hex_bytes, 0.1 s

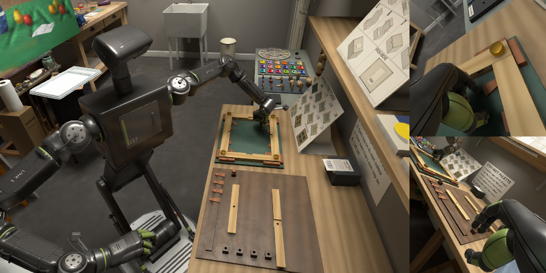R -205 773 441, 41 86 30, 70 -51 50, 36, tips 15 22 124, 24 72 125, 6 72 125, -10 40 66, -22 39 59. L 307 899 1251, 0 100 0, 5 0 -100, 17, tips 15 -27 124, 15 -74 125, 6 -44 69, -10 -41 61, -21 -40 55. Base. Camera 926, -2 61 79, 100 3 0

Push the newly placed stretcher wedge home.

800800800800800800A118008008008008008008008008008008008008008008008167FE80A800800800DA4800800800800800800800800800800800800800800800800800800
